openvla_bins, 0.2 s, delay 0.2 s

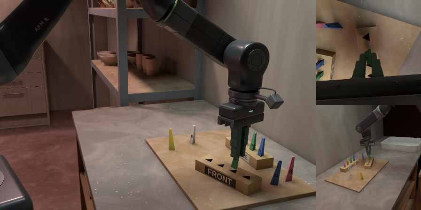R 191 112 811, -3 97 25, -78 14 -61, 11. Base. Camera 427, 0 -96 -28

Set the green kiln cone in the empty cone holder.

127 130 130 130 129 127 20 128 128 128
